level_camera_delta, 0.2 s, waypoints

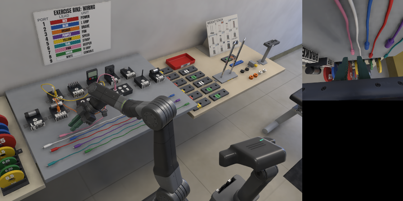R -278 926 768, -66 64 -39, 51 0 -86, 19. Base. Camera 974, 8 68 73, 99 -12 0

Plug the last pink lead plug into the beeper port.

R488506493 B500500500
